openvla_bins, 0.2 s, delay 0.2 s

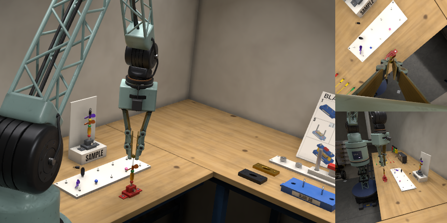R -113 135 1866, -9 93 35, 100 9 2, 10. Base. Camera 940, 9 -93 -34

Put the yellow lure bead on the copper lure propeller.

127 138 132 128 128 128 1 128 128 128
